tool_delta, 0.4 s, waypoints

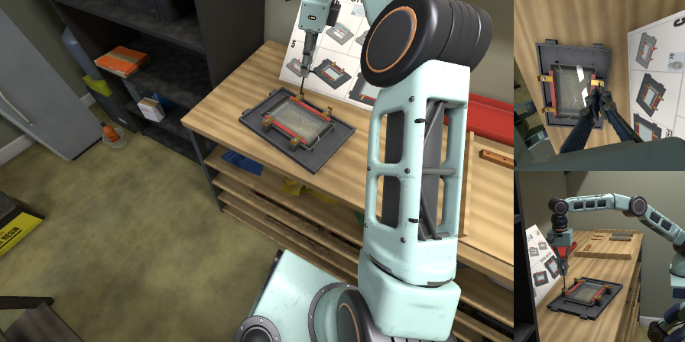R 146 371 593, 1 100 0, 40 0 92, 4. Base. Head 30 58. Camera 1393, 0 85 53, 100 0 0

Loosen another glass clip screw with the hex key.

R499500502501501397496 B500500500
